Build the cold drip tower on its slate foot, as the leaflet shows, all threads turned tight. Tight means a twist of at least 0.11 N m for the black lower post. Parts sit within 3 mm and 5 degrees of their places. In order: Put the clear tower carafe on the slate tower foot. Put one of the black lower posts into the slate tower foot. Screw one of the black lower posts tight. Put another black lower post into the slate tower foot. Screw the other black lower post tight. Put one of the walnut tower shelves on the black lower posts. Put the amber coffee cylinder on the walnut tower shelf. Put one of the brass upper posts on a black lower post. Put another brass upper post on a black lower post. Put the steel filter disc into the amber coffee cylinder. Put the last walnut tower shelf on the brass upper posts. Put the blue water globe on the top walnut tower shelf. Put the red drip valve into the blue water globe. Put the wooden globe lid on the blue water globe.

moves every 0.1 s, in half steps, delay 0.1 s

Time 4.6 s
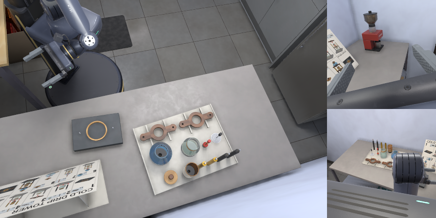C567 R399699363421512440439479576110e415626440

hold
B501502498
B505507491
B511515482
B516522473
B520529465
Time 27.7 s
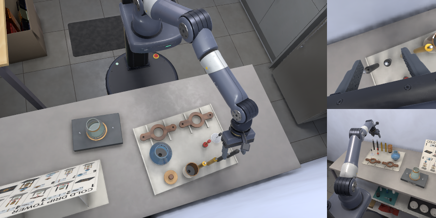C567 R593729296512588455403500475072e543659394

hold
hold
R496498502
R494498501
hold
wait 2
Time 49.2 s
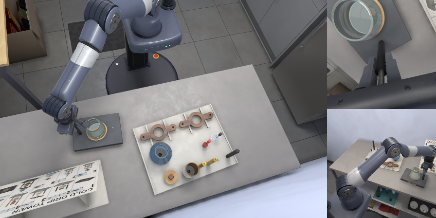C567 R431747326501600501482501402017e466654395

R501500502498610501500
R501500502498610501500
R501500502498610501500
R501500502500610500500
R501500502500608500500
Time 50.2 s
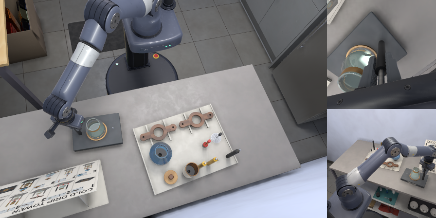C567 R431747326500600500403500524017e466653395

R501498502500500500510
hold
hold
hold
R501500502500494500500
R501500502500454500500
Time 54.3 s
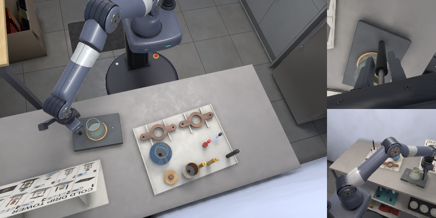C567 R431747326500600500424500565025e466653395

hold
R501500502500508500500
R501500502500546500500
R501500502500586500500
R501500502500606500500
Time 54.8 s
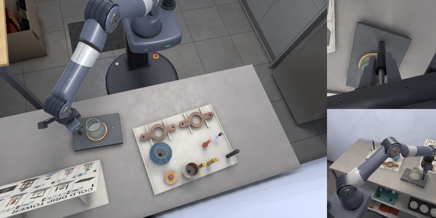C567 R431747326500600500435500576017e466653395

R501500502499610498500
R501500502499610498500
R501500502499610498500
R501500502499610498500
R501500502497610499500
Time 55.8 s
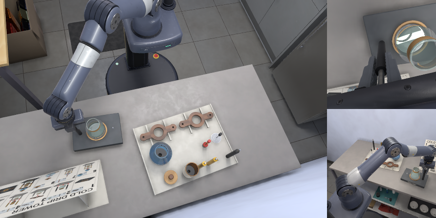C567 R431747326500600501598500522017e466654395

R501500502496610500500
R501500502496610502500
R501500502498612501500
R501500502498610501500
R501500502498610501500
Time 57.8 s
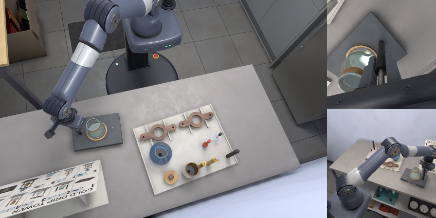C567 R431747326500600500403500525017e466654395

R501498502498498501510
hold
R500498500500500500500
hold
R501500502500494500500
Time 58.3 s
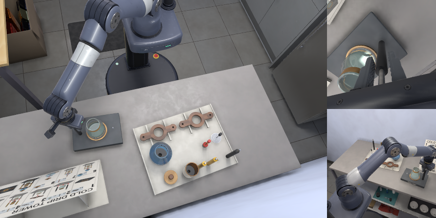C567 R431747326500600500403500525027e466653395

R501498502500458500500
R501498502500420500500
R501498502501402502500
R501498502501398502500
R501498502500400500500
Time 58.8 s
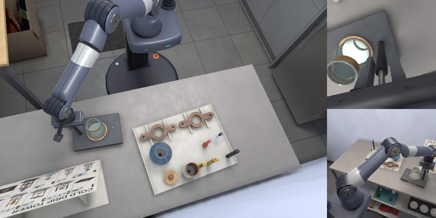C567 R431747326500600500403500475027e466654395

R499498503500398500500
R499498503500400500500
R501498502500400500500
R501498502500400500500
R501498502500398500500
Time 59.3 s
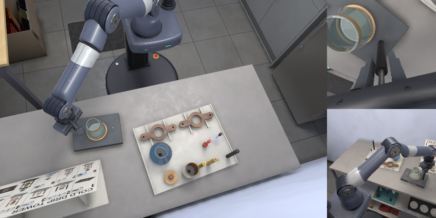C567 R431747326500600500464500407027e466654395

R501498502500398500500
R501500502500406500500
R501500502501442502500
R501498502501480502500
hold
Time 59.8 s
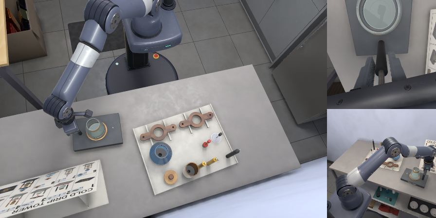C567 R431747326500600500544500410027e466654395

hold
R501498502500500500473
hold
hold
hold
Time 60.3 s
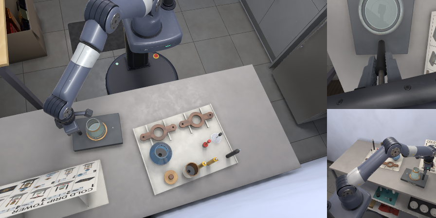C567 R431747326500600501545501411017e466654395

R501498502499508498500
R501498502499544498500
R501498502498584501500
R501498502498602501500
R501498502499606498500
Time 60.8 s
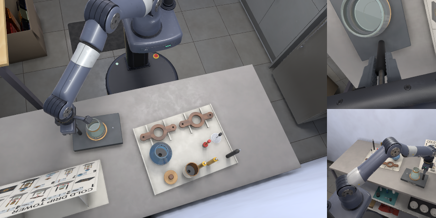C567 R431747326500600501504501400017e466654395

R501498502497604499500
R501498502497606499500
R501498502497604499500
R501498502497604499500
R501498502497606499500
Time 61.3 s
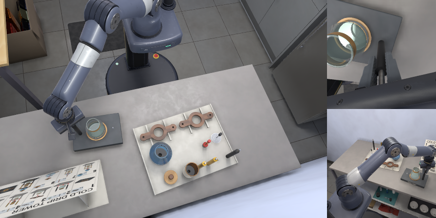C567 R431747326500600501419501441017e466654395

R501498502498598501500
R501498502498562501500
R501498502500524500500
hold
hold
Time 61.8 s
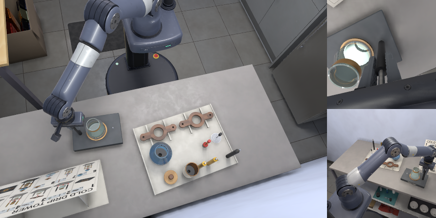C567 R431747326500600500400500494017e466654395

R501498502500502500519
hold
hold
hold
hold
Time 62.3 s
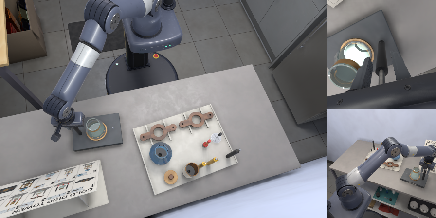C567 R431747326500600500400500495036e466654395

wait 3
R501496502
R501480502
R501462502
R501450502
R501446502
R500444504
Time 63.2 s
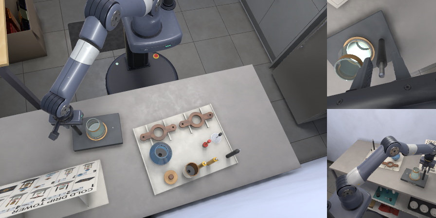C567 R431740326500600500400500495036e467651396

R500444504
R501438502
R507438501
R534450496497496499500
R563466492495490498500
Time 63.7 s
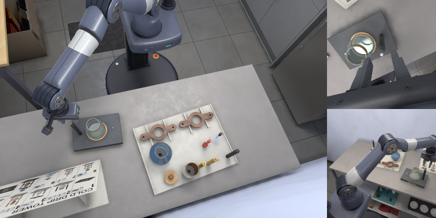C567 R431725326500600500400500495036e468646399

R583484490494488497500
R587498490494488497500
R591504488494488497500
R591504488494488497500
R589502489494488497500
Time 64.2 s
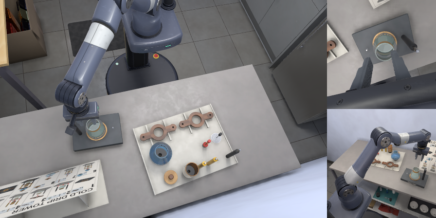C567 R452721323503600495401502484036e479638402

R591504488493488495500
R591502488493488495500
R589504489494488497500
R591502488492488497500
R593502487491488496500
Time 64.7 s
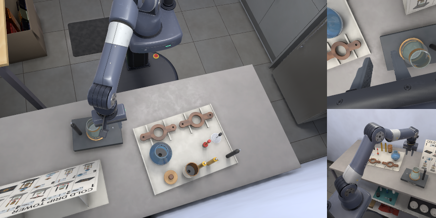C567 R477722320507599489404504473036e489634403

R592504490493488495500
R590504491494488497500
R591502488494488497500
R591502488493488495500
R591502488493488495500
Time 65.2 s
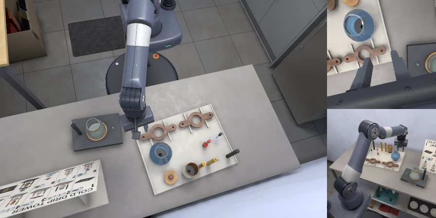C567 R502724316512598484408505462036e499632403

R589502489494488497500
R591502488494488497500
R591504488493488495500
R591504488493486495500
R590502491492486497500
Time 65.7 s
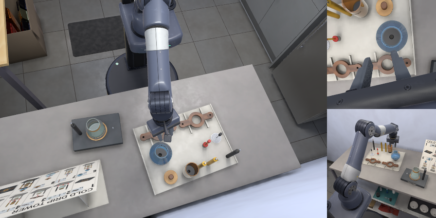C567 R527725312517596480413505452036e508634402

R589500489492488497500
R589502489493488495500
R589504489493488495500
R590502491493488495500
R590502491494488497500
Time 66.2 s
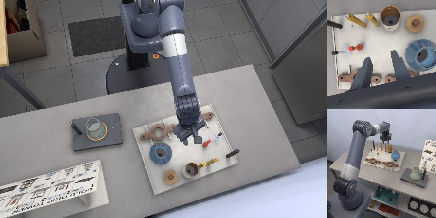C567 R552726309523594476419504441036e519638400

R587502490494488497500
R589502489493488495500
R589500489493488495500
R589502489491488496500
R589502489491488496500
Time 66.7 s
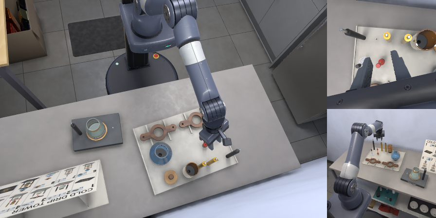C567 R577727306529592473427503432036e529646396

R587502490494488497500
R581500491494488497500
R571500492494490497500
R554500494495492496500
R540500495496494497500
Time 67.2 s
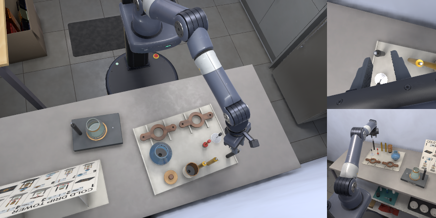C567 R600728303534589471435501424036e540658393

R530500498
R515498499499498498500
hold
R496498502
hold
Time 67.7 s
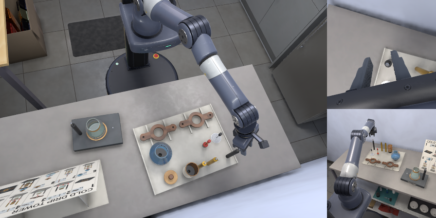C567 R607728302536588471437500422036e544664392

R498500501
R495514498
R492530497
R495546498
R497556499
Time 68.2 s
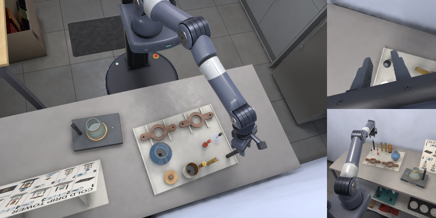C567 R606732302537588471437500422036e543665391

R498562501
R496560502
R496552502
R498542501
R498530501
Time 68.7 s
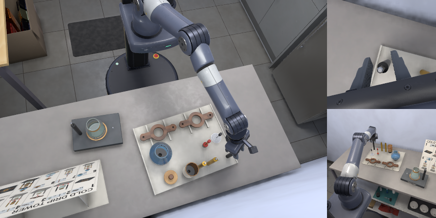C567 R606748302536588471437500422036e545671389

R499522503
R499510503
hold
hold
hold
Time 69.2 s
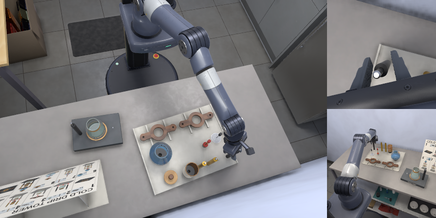C567 R606754302537588471437500422036e545674389

hold
hold
R496498500
hold
R496498500
hold
hold
R499498503500500500464
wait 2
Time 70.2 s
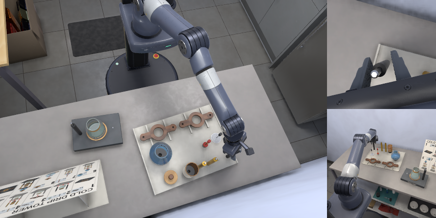C567 R606754302536588471437500422035e545674388

hold
hold
hold
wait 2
R496478502
R496458502
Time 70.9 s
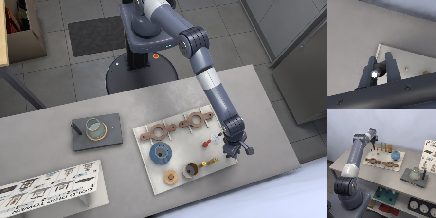C567 R606753302536589471437500422017e545674389

R498436501
R496424502
R492408502
R482404505500502500500
R455418510500508500500
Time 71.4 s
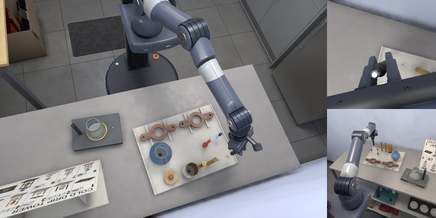C567 R605734302537588471437500422017e543665391

R425442517500514500500
R405470521500516500500
R398494522500516500500
R395504524500518500500
R395504524500518500500
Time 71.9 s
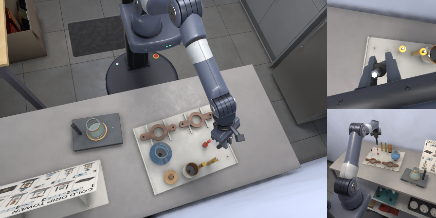C567 R583724306533588466427500432017e532645398

R395506524501518502500
R394506522501518502500
R394506522500518500500
R395506524500518500500
R395506524500518500500
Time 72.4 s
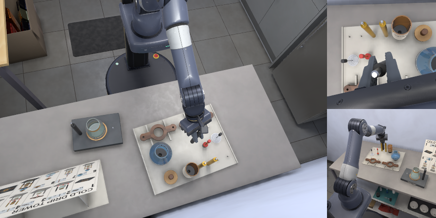C567 R555726312526588461416500445017e520633405

R395504524500518500500
R395504524501518502500
R395506524501518502500
R395506524500520500500
R395506524500520500500
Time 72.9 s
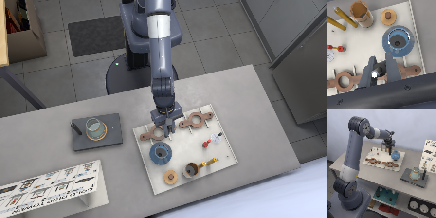C567 R526728318519588457408501460017e509627411

R395506524501518502500
R395506524500518500500
R395506524500518500500
R395506524501518502500
R395506524501518502500
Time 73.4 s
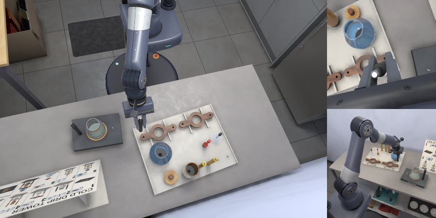C567 R497730324512588454403501477017e498624415

R395506524500518500500
R401506523500518500500
R410510522501516502500
R434522517501512502500
R458530511500508500500
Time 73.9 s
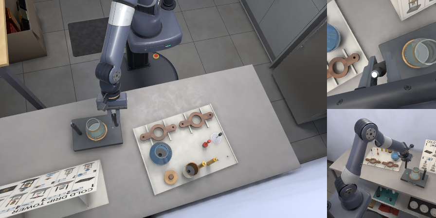C567 R471733330504588454400500492017e488624417

R480532506
R492528502
R498516501
hold
hold
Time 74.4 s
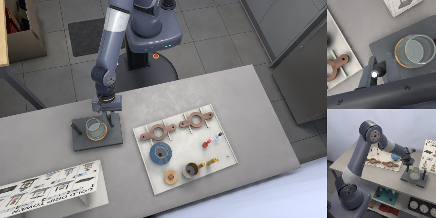C567 R467740330503588453400501495017e484627413

hold
hold
R501500502
R503500501
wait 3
R500510500
R498522501
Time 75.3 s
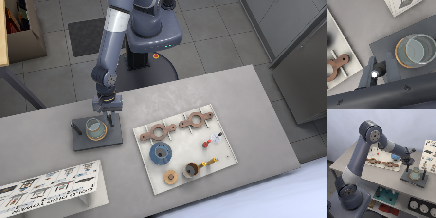C567 R468740330503588453400501495017e484627413

R497522499
R498518501
R500516500
R501516502
R501516502
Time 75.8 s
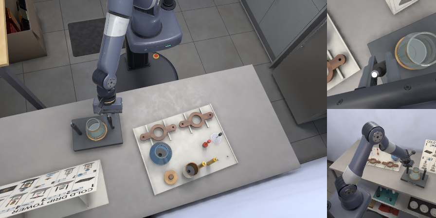C567 R467745330503588453400501495017e483629410

R501514502
hold
hold
R498506501500500500512
hold
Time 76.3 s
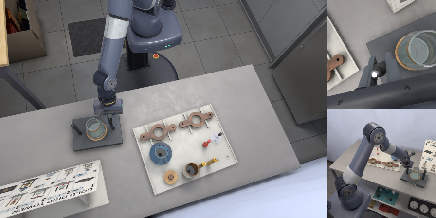C567 R467748330503588453400501495017e483631409

hold
hold
hold
R501498502
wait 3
R501498502505498502500
